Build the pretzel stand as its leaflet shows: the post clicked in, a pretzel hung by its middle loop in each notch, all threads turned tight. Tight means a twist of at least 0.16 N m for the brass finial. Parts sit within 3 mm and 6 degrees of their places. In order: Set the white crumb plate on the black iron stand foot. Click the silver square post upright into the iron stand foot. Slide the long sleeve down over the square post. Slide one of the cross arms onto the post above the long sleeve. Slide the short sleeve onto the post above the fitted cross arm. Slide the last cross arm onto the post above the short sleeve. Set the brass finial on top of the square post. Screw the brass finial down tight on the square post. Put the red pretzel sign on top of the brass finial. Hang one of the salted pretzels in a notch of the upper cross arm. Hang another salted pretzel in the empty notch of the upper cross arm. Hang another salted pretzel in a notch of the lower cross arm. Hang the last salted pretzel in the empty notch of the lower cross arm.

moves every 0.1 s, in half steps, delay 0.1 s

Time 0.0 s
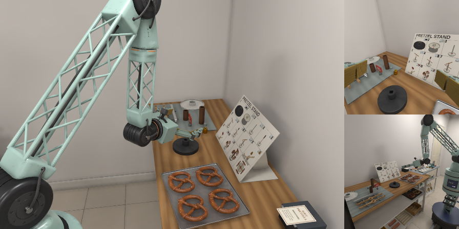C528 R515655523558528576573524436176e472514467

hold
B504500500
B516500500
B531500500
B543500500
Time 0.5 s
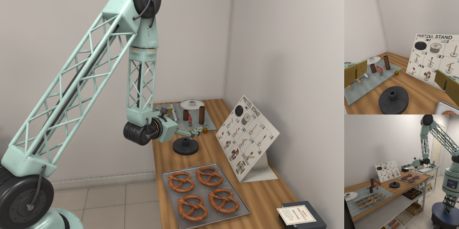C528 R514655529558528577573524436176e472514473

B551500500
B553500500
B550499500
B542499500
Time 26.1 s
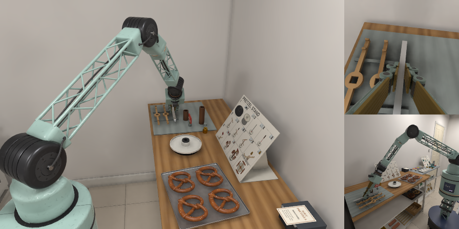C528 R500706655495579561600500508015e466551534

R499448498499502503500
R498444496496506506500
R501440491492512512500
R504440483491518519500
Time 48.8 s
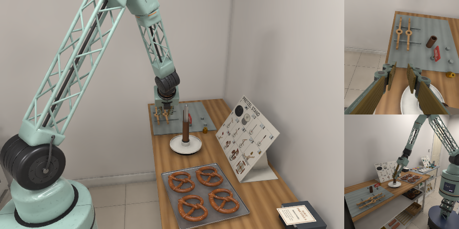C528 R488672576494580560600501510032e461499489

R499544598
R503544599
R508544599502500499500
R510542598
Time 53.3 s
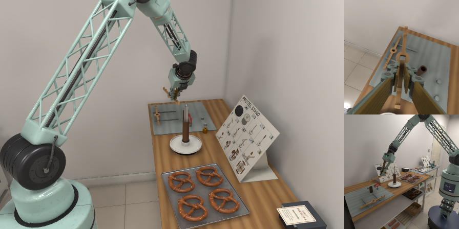C528 R503654600477579556592499539011e467503490

R532438419499480503500
R534442418497480503500
R533446416497480503500
R535450413496482502500
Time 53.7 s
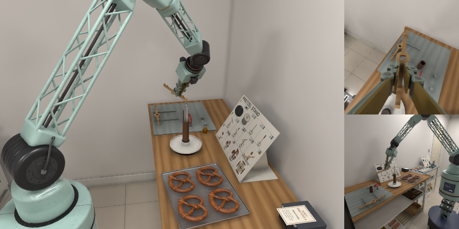C528 R510641582470579553586499551011e470496477

R536456411498482501500
R537464408499482503500
R540474406497482503500
R540492406497482503500
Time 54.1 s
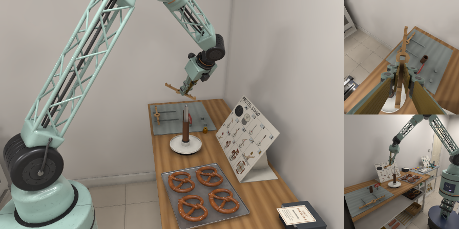C528 R518633562464579549579499561011e474492466

R536510412496484502500
R530530428498488501500
R521538447498490501500
R510530472
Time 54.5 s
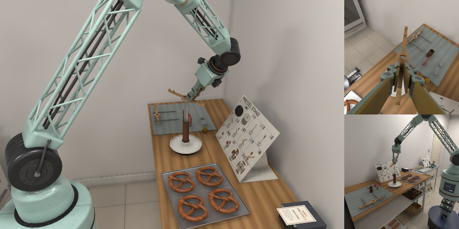C528 R524637546459579546574499568011e481495460

hold
R500500500
hold
hold
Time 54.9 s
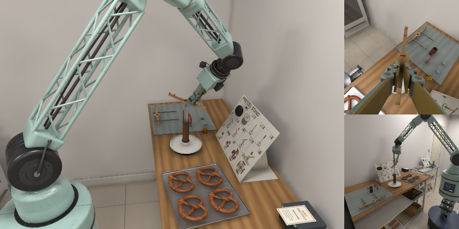C528 R525639546459579544573500568011e482496461

hold
R502512499
R501522497
R500526500
R500524500
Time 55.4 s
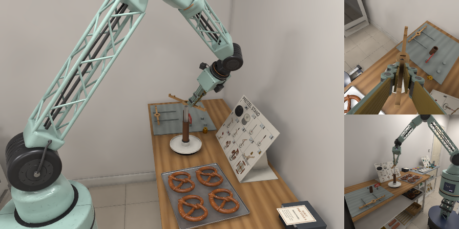C528 R525642545458579545573500568011e484498461

R500518500
R500512500
R502508499
R502512499
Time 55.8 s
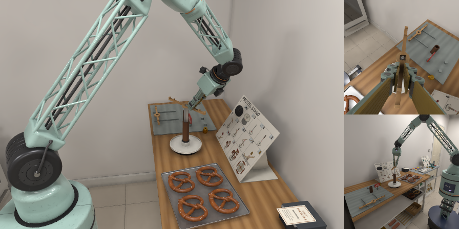C528 R525645545458579545573500568011e485499462

R500528500
R500546500
R500564500
R500570500
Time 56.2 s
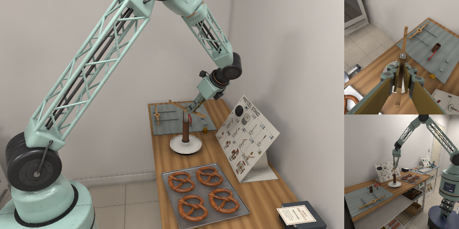C528 R525653545458579544573500569011e490504465

R500560500499500498500
R499544498
R500528500
R500522500
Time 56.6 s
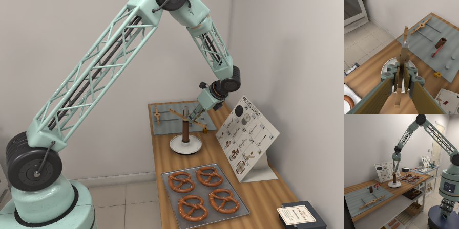C528 R525665545458579544573500569011e494509468

R500512500
hold
hold
R500502500498500501519
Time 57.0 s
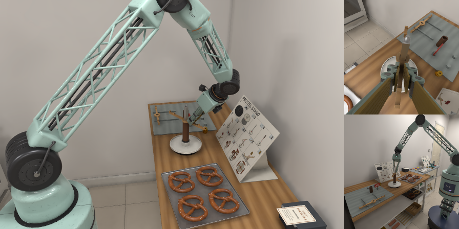C528 R525667545458579544573500569011e495509468

hold
hold
hold
hold
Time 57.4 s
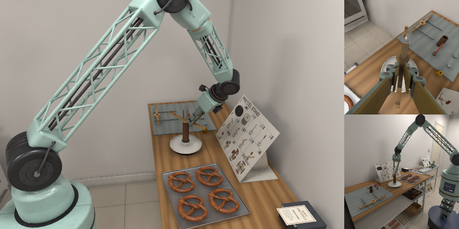C528 R525667545458579544573500569028e495510468

hold
hold
hold
R508486492
R515470485
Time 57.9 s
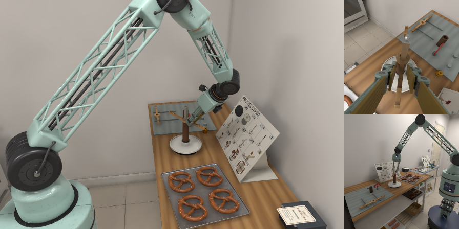C528 R525667545458580544573501569030e495509468

R522456475
R529456477500500500530
R546464502500506500500
R564478531500512500500
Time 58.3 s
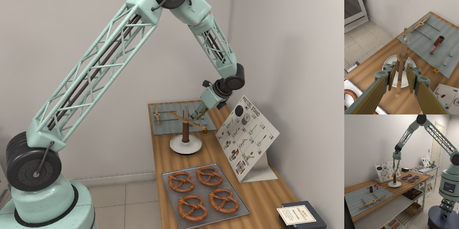C528 R531658541459580545573500568031e494506463

R566502563500514500500
R555522583501518502500
R539536596502520499500
R525540603503522497500
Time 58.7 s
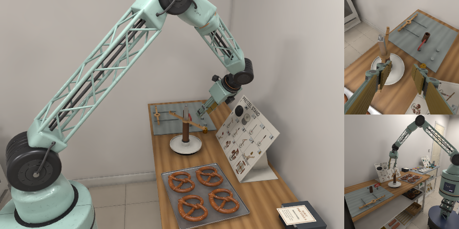C528 R544659555463580548580502559060e499515471

R509540603503524497500
R498542601503526497500
R485544602505526496500
R473544599505526496500
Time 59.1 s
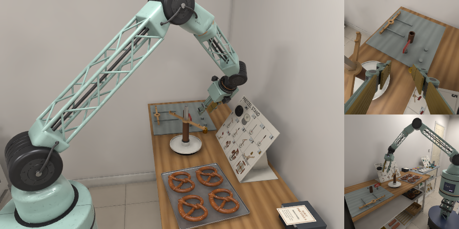C528 R545667577471580552589502546060e498522483

R465544596503526497500
R457542593503526497500
R452544590503524497500
R446542586503522497500
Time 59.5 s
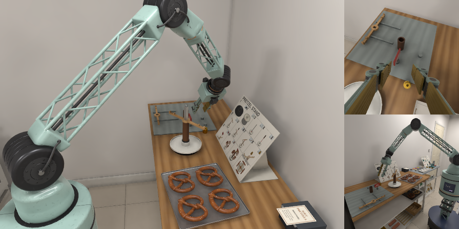C528 R538677597480580557595502530060e491526495

R442540584503522497500
R444538578501520497500
R454534570501516497500
R465528561502512499500
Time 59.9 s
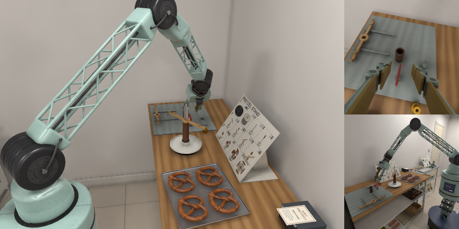C528 R526685614489580559599501517060e482530507

R481514537502508499500
R493506514
hold
hold
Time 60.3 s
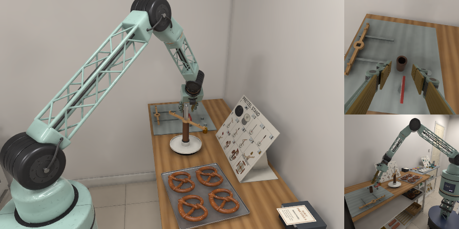C528 R523688621492580560599500512060e480531511

hold
hold
R497518514
R496536526
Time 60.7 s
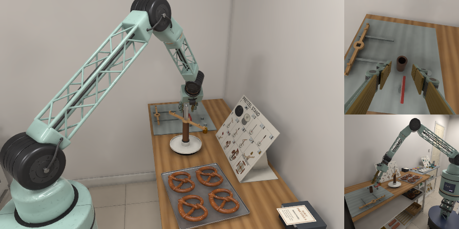C528 R523688621493579560599500512060e480532512

R496546532
R497538529
R498532525
R497530523
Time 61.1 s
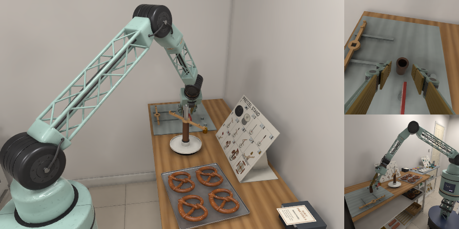C528 R522697628492580560599501513060e481541517

R496526521
R497524519
R498514512
hold
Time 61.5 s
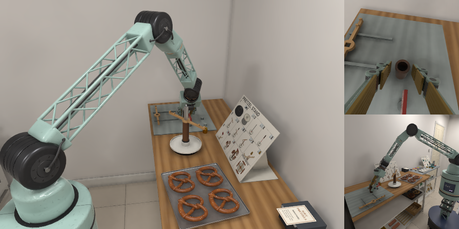C528 R521703632492580560599501512060e481545521

hold
R502500499502500499460
R500500500502500499460
R500500500500500500460
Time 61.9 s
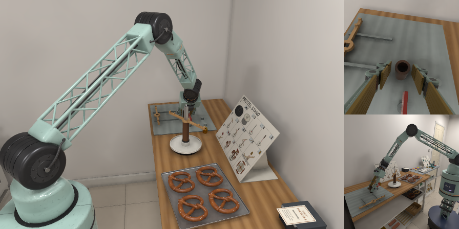C528 R521703632493579561599500512055e481545520

R500500500500500500460
R500500500500500500465
hold
hold
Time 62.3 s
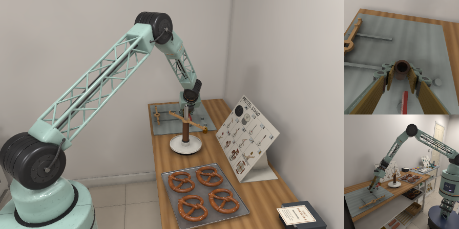C528 R521703632493579561599500512034e481545520

hold
R500484500
R500464500
R501446497
R500434496498502501500
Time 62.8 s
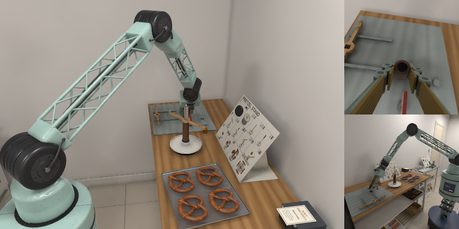C528 R521698632493579561599500512034e480541518

R498420486498506501500
R498408475500508500500
R497404462498508501500
R497406453498508501500
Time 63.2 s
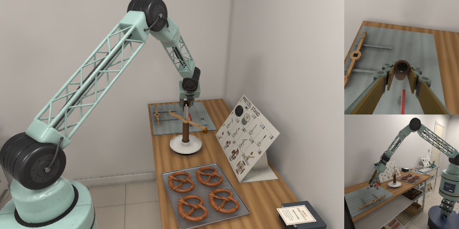C528 R521679628496579562600499507034e474525510

R496408445498510501500
R495410439498510501500
R496414434496510502500
R496418430497510503500
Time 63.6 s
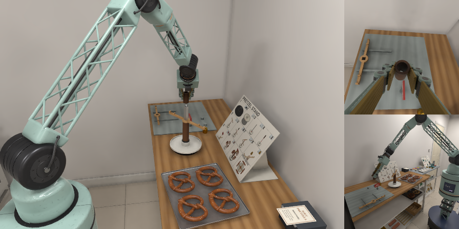C528 R520659616502578562600499499034e466507497

R496422425497512503500
R495426422496512502500
R494432420496510502500
R496436415496510502500
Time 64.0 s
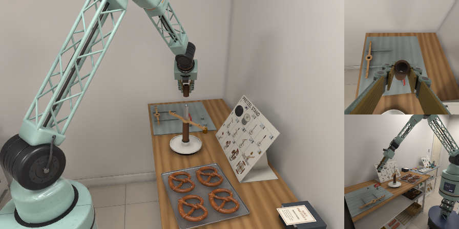C528 R519642599507578562599500489034e458492481

R496440410498512501500
R495446407498512501500
R493456403496510502500
R495470398494510502500
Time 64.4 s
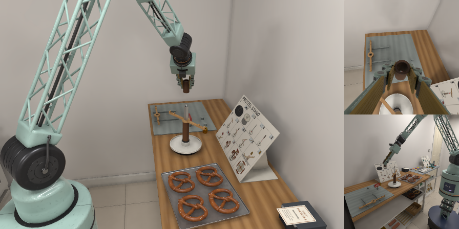C528 R518629580513578562598500480034e449479464

R493492398496510502500
R495512402496508502500
R496534421496508502500
R497546442496506502500
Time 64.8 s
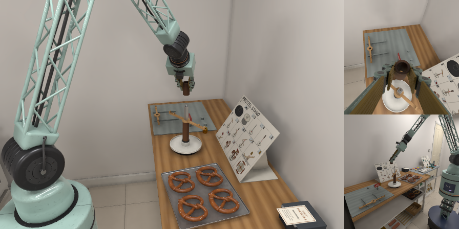C528 R517627559517578561596500474034e445474454

R498536470
hold
R497504497496500502500
hold
